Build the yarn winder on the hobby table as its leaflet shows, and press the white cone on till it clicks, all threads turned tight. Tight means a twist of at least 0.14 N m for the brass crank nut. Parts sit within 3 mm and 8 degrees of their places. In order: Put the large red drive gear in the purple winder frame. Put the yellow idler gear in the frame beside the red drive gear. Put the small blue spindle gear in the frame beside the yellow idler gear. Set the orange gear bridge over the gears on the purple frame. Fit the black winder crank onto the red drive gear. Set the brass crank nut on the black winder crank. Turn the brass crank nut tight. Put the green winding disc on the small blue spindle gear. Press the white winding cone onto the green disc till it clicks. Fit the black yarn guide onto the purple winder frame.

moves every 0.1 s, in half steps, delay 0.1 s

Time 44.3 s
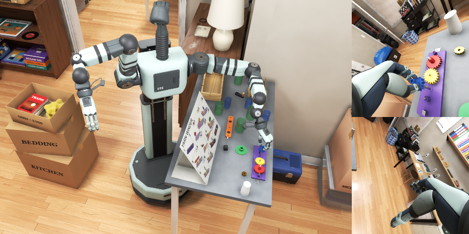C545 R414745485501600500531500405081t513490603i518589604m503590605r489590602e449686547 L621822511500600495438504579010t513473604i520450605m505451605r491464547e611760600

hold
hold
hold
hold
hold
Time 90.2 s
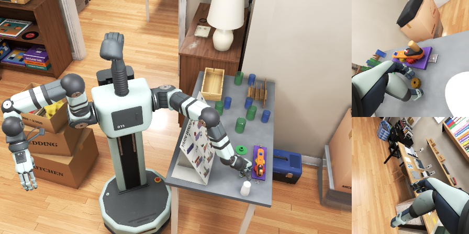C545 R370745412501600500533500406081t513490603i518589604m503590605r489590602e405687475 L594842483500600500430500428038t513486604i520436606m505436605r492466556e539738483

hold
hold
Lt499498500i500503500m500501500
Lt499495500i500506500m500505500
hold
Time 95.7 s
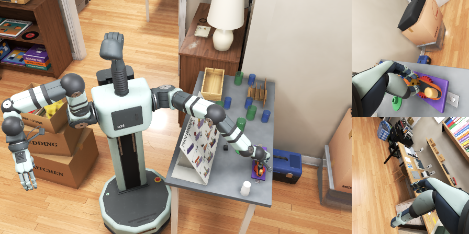C545 R370745412501600500533500406081t513490603i518589604m503590605r489590602e405687475 L616829489497600503430500428016t513477604i520450605m504446605r492464547e546738490

L498500499499548502500
L500500500499574502500e495458513
L501500498499590504500
L501500498497600503500
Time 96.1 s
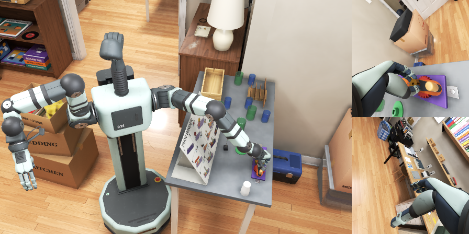C545 R370745412501600500533500406081t513490603i518589604m503590605r489590602e405687475 L616829489497600503408499461016t513477604i520450605m504446605r492464547e546730493

L501500498497602503500
L501500498497600501500t500479493
L501500498497602503500
L499500497497602503500
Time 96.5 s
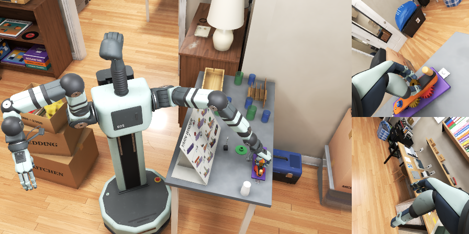C545 R370745412501600500533500406081t513490603i518589604m503590605r489590602e405687475 L616829488497600503405496532016t514478605i520451605m504447605r492464547e551727503

L498500499497602503500
L498500499497602503500t498478492i499505498m501509496
L499502497497600503500
L499500497499586504500
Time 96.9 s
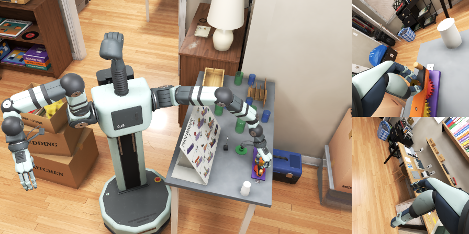C545 R370745412501600500533500406081t513490603i518589604m503590605r489590602e405687475 L615829488497600503451496587017t514479605i520452604m505448604r492464547e560736516

L498500499499568502500i499504499m500507497
L498500499498540499500
hold
hold
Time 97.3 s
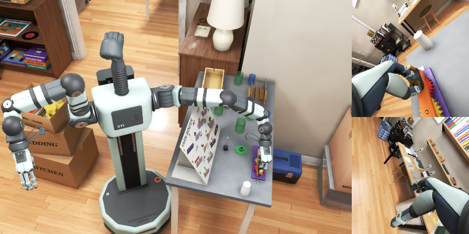C545 R370745412501600500533500406081t513490603i518589604m503590605r489590602e405687475 L615829488497600503490497599017t514479604i520451605m505448604r492464547e564745522

L501500496500498500500t498483495i499504499m500505498
L501500496500496500500t499494499i500501500m500502500
L501500498500496500500t500501500i500499500m500499500
L501500498502492501500
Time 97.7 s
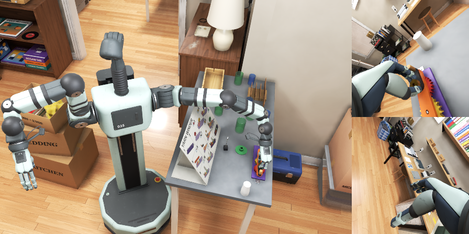C545 R370745412501600500533500406081t513490603i518589604m503590605r489590602e405687475 L615829488497600502488497599019t514481605i520451605m505448604r492464547e564745522

L501500498502472501500i500498500m500499500
L501500498503446499500t500499500m500498500
L503498499501418496500t500500499i500497500m500496500
L502496501501398496500t500501499i500496500m500496500
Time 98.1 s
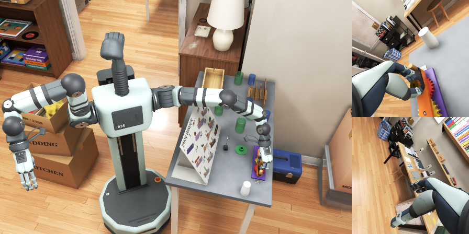C545 R371745412501600500533500406081t513490603i518589604m503590605r489590602e405687475 L616830487497600503462496592024t513484605i520449605m505446604r492464547e560735514

L501494503503388497500
L501496503503386497500
L500498504504386495500
L500498504504384495500t500499500i500497500m500499500r500501502e456504428
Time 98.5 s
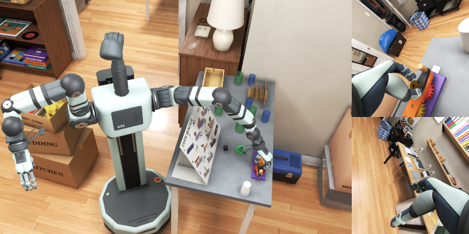C545 R370745412501600500533500406081t513490603i518589604m503590605r489590602e405687475 L616830487496600502407496537028t514485604i520446605m505443604r492464547e550726502

L500496504504384495500t499497500i500495500m500498500r500501504
L500498504504384495500m500498501r500502505
L498498506503384497500r500501505
L495498507503386497500t500498501m500499501r500500504
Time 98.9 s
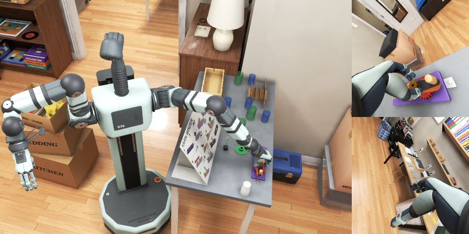C545 R370745412501600500533500406081t513490603i518589604m503590605r489590602e405687475 L617830488497600503410498457029t513483604i520441605m505441605r492466552e546734491

L495498507501402496500r500500503
L494500504501424496500
L495500502501458498500
L496498500500486500500
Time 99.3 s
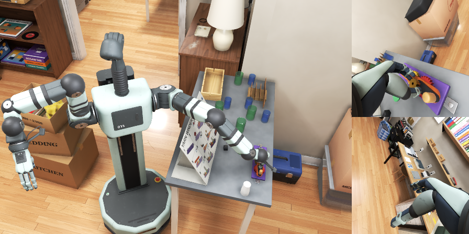C545 R370745412501600500533500406081t513490603i518589604m503590605r489590602e405687475 L616830489497600503453501412028t513481605i520441605m505440605r492466555e547747489

L497496503500498500500
hold
L497498501
hold
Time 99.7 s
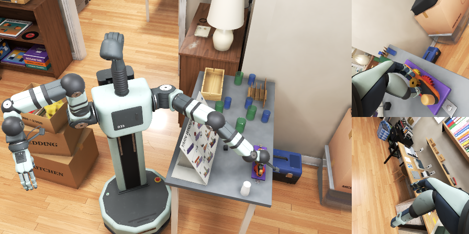C545 R370745412501600500533500406081t513490603i518589604m503590605r489590602e405687475 L616830489497600503456501410028t513481605i520441605m505440605r492466555e547747489

L498498499499500497500t500495500i500502501m500504500
L497494501496500494500t500494500i500504501m500505500
L496494500t500494500i500504500m500505500
Lt500494500i500506500m500500499
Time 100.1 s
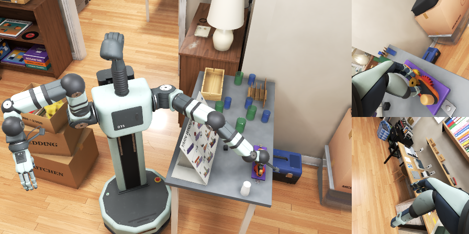C545 R370745412501600500533500406081t513490603i518589604m503590605r489590602e405687475 L616829489500600501456501410022t513477605i520443606m505442606r492466555e547745489

Lt499499499i500507499
Lt499497499i500502500m500503499
L497496501498512499500t500490497i499504498m500508498
L497496501498532499500t501483495i499506498m500510497r500500497
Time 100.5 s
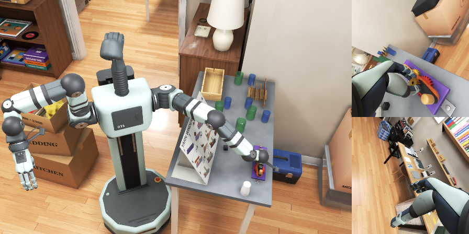C545 R371745412501600500533500406081t513490603i518589604m503590605r489590602e405687475 L616829489500600501455501411020t513476605i520446606m505442606r492466555e547744489

L497496501500558500500t501483495i499507498
L497496501502582501500t501483495m499510497
L497496501502594501500r500500498e492440516
L499496504500598500500t500483494i499505498m499511496r500500498
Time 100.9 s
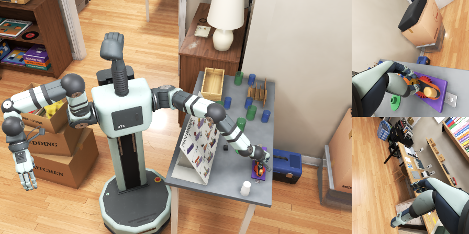C545 R370745412501600500533500406081t513490603i518589604m503590605r489590602e405687475 L616829488499600501419500441015t515474605i520449605m505443605r492466552e546732492

L499496504500598500500t499481493i499505498m500511496r500500498
L500496506500598500500t499479492i499506498m500512496r500500498
L500496506501598498500t498479492i499505498r500500498
L502496507501598498500r500499498
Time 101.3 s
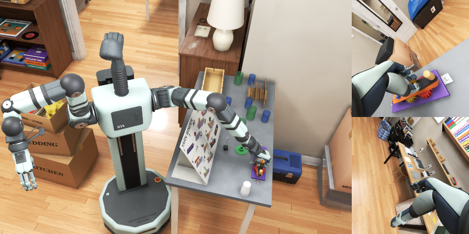C545 R370745412501600500533500406081t513490603i518589604m503590605r489590602e405687475 L615829488499600500400499509013t517473605i520450604m504444605r492466550e548725500

L504498506500600500500t496479491r500499498
L504498506500600500500
L504498506500600500500t494479492m501509496r500499499
L505498504500600500500
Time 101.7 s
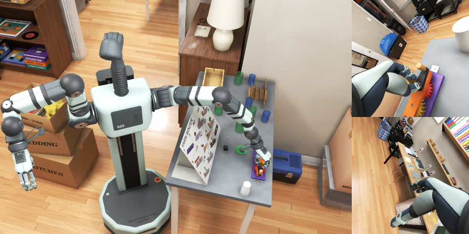C545 R370745412501600500533500406081t513490603i518589604m503590605r489590602e405687475 L614829488499600500431499572012t518473604i520451604m504445605r492465548e557731511

L505498504501592498500
L506498502501578498500t492479491i499503499r500499499
L506498502501554498500
Lt490479491
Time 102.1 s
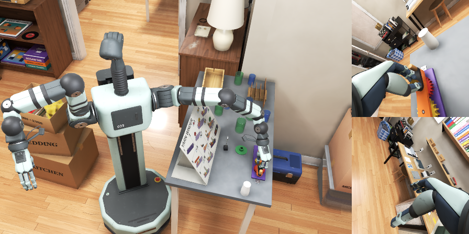C545 R370745412501600500533500406081t513490603i518589604m503590605r489590602e405687475 L614829489499600500484500599013t518473605i519451604m505446605r492464547e563743521

L508498501501506498500
hold
hold
Lt494489496i500502499m500505498
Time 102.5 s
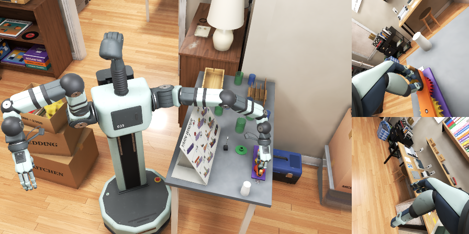C545 R370745412501600500533500406081t513490603i518589604m503590605r489590602e405687475 L614829489500600500490500599013t518473604i519450604m505445605r492464547e563744522

L509498499500498500500t501500500i500500501m500501500
L509498499500496500500t500501500i500499500m500499500
L506498500501490498500
L504498501501470498500t498499499i500499499m500498500
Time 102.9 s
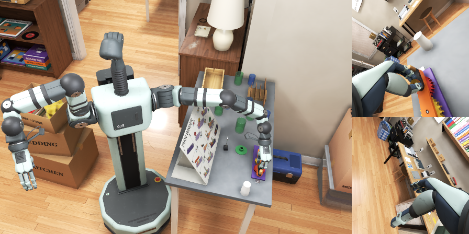C545 R370745412501600500533500406081t513490603i518589604m503590605r489590602e405687475 L615829488499600500487500599018t521477605i520449605m505445605r492464547e563743521

L502498501501448498500i500499500m500498500
L502498501500420500500t496502499i500495500m500495500
L502496501500398500500t493503500i500493501r500501504
L501496503501388498500t492502500m500498500r500503505
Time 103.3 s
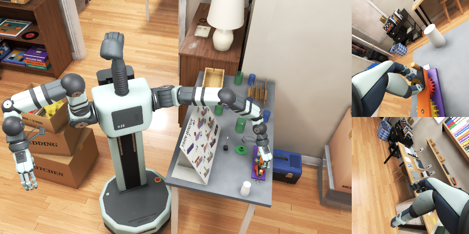C545 R371745412501600500533500406081t513490603i518589604m503590605r489590602e405687475 L616829488499600500446500584025t518481605i520446604m505441605r492464547e557731512

L499496502501386498500t493500500r500502506
L497496501501386498500t495499499r500501505
L499498502501386498500t497498499r500500504
L499498502501386498500t501499500
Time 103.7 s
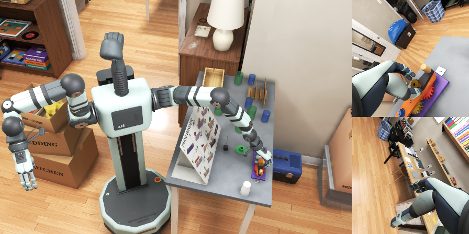C545 R370745412501600500533500406081t513490603i518589604m503590605r489590602e405687475 L616829488499600500402499518029t510482604i520441605m505440605r492466553e548726499

L501498503501384498500i500499500
L499498502499384497500t503500500
L497498503499386497500t502500500
L497498503500404500500
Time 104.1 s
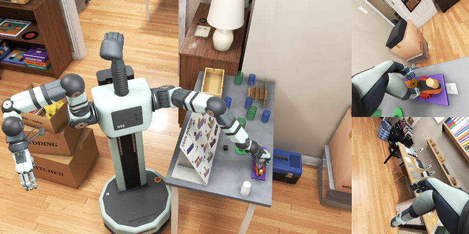C545 R370745412501600500533500406081t513490603i518589604m503590605r489590602e405687475 L616829489500600500420500440028t512481604i520440605m505440605r492466555e546735491

L497500503500426500500
L497500503500458500500
L496498500
hold
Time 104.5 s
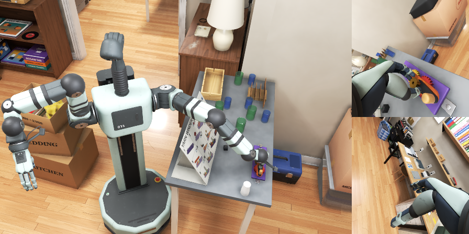C545 R371745412501600500533500406081t513490603i518589604m503590605r489590602e405687475 L616829489500600500454500411028t513481604i520440605m505440605r492466555e547745489

hold
Lt500499500i500501500m500502500
L499498502t500496500i500504500m500505500
Lm500501500
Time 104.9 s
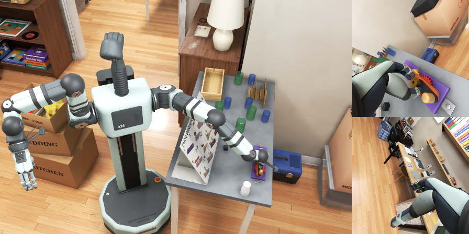C545 R370745412501600500533500406081t513490603i518589604m503590605r489590602e405687475 L616829489500600501454500411028t513481604i520441605m505440605r492466555e547745489

Lt500496500i500504500
Lt500496500i500504500
L497498501500504500500i500505500
L497498501500522500500t500497500i500499500
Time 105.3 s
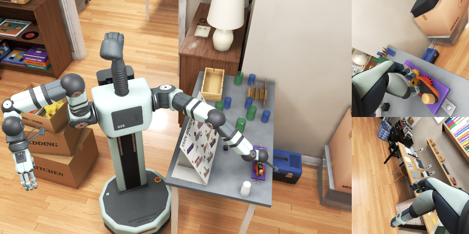C545 R370745412501600500533500406081t513490603i518589604m503590605r489590602e405687475 L616829489500600501454500411021t513477604i520445605m505441606r492466555e547744489

L497498501500546500500t500496499i499503499m500504499
L497498501500570500500t501489497i499505498m500507498r500500498e491442507
L499498502500588500500t501483494i499509497m499510496
L497496503500596500500t500483494m499509497r500500497
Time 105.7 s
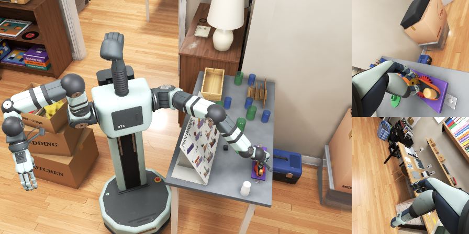C545 R370745412501600500533500406081t513490603i518589604m503590605r489590602e405687475 L616829488500600501423500436017t514474604i519447605m505442605r492466554e546733491

L498496506500598500500t499483493i499506498m500510496
L500496506500598500500t499483493i499506498m500511496r500500498
L502496507501598498500t498483494r500500498
L502496507501598498500r500500498
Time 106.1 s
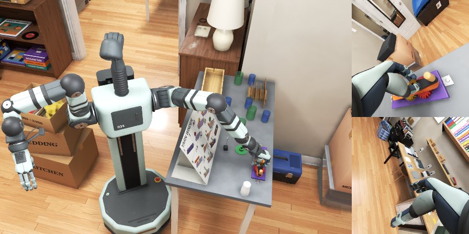C545 R370745412501600500533500406081t513490603i518589604m503590605r489590602e405687475 L615829488499600500400499502013t516473603i519450604m505444605r492466552e548725499

L504498508503598499500
L504498506503598499500t496482493i499504499m500509497r500500498
L504498506500600500500
L504498506500600500500t494482493i500503499m500507497r500499498
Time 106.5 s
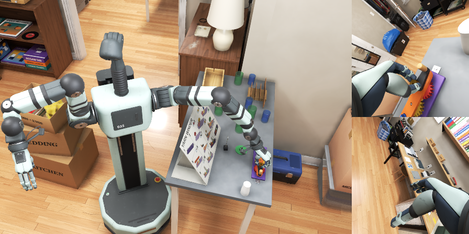C545 R370745412501600500533500406081t513490603i518589604m503590605r489590602e405687475 L614829488499600501425499566013t517474604i519451604m504445605r492466549e556729510

L507498505500598500500
L507498505500584500500
L508498503501566498500t492482493r500499499
L508498503501538498500
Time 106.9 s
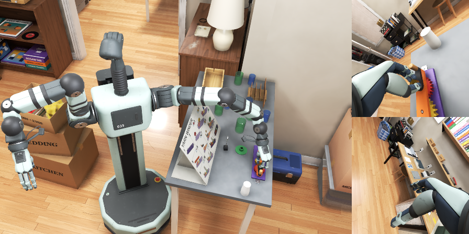C545 R370745412501600500533500406081t513490603i518589604m503590605r489590602e405687475 L614829489499600500480499598013t518474604i520451604m504445604r492465548e563743521

Lt490482492m501507497
hold
L507498498
Lt495487496i499502500m500506498
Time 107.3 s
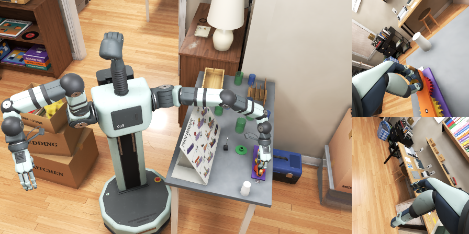C545 R370745412501600500533500406081t513490603i518589604m503590605r489590602e405687475 L614829489499600501490499600014t517474604i520450604m506445604r492464547e564745523

Lt498495499i500501500m499502499
L509498499499498497500t501500500i500499500m499500500
L507498498501496498500m500499500
L504498500501490498500t499499499i500499499
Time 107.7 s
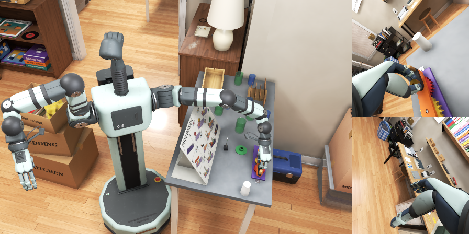C545 R370745412501600500533500406081t513490603i518589604m503590605r489590602e405687475 L615829489500600500489500599017t519477604i520449604m505445604r492464547e564744522

L504498500500474500500t498499500i500499500m500498500
L504498501500454500500t498500499i500497500m500496500
L502498501501430498500t497500499i500496500m500497500
L502498501501412498500t497499499i500497500m500499500
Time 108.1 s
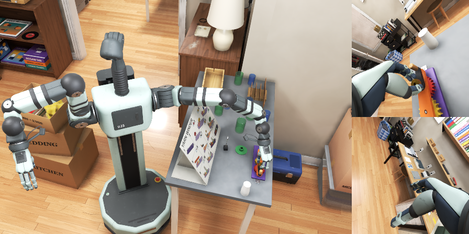C545 R371745412501600500533500406081t513490603i518589604m503590605r489590602e405687475 L616829488499600500466500594023t519480604i520447604m505442604r492464547e560736516

L499496502501402498500i500499500
L499496502501400498500t499496499m500501500
L500496500501400498500
L500496500499400497500t500496500
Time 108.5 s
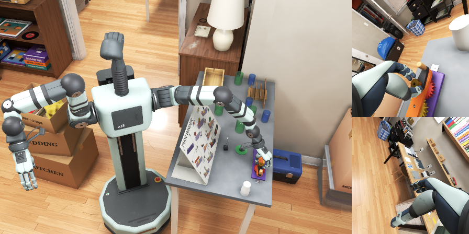C545 R370745412501600500533500406081t513490603i518589604m503590605r489590602e405687475 L616829488499600500413499550024t516480604i520445604m505442604r492464547e552726505

L502496501499400497500
L501498503501400498500t501497500e471520445
L501498503501400498500
L499498502501398498500
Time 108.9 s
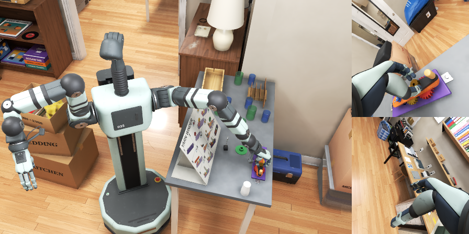C545 R370745412501600500533500406081t513490603i518589604m503590605r489590602e405687475 L616829488500600500402500481022t516478604i520445604m505442604r492464547e546728495

L499498504500398500500t501499500
L497498503498402499500t501500500
L497498503498418499500t501501500
L497498501500436500500t500502500
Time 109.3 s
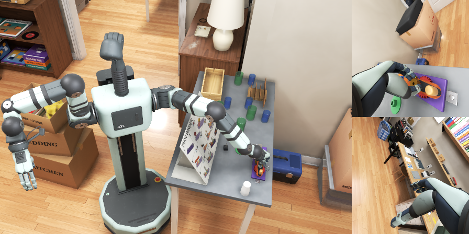C545 R370745412501600500533500406081t513490603i518589604m503590605r489590602e405687475 L616829489500600500438500421021t517477604i520445604m505441605r492464547e547740490

L496498500500464500500
L496500500500488500500
hold
Lm500502499
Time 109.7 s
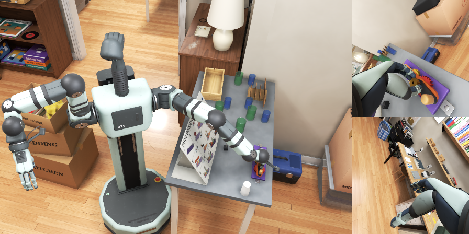C545 R371745412501600500533500406081t513490603i518589604m503590605r489590602e405687475 L616829489500600500458500409023t517479604i520445604m505441605r492464547e547746489

Lt495501501i499496501m500499500r500502508
L496498500t495497501
Lm500499501r500501507
Lt499495500
